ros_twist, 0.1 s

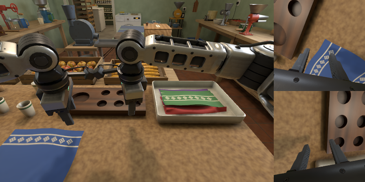R 460 -65 871, 19 2 -98, 98 2 19, 48. L 458 122 871, 18 2 -98, -98 -2 -19, 48. Base. Head -12 35. Camera 126 -18 1164, 80 -17 -57, -21 -98 0

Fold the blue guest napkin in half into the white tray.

right_twist: {linear: {x: -0.089, y: 0.191, z: -0.023}, angular: {x: -0.01, y: 0.15, z: -0.24}}
right_gripper: {position: 0.048}
left_twist: {linear: {x: -0.050, y: 0.192, z: -0.026}, angular: {x: 0.04, y: 0.19, z: -0.20}}
left_gripper: {position: 0.048}
cmd_vel: {linear: {x: 0.000, y: 0.000}, angular: {z: 0.00}}
head: {pan: 0.00, tilt: 0.00}
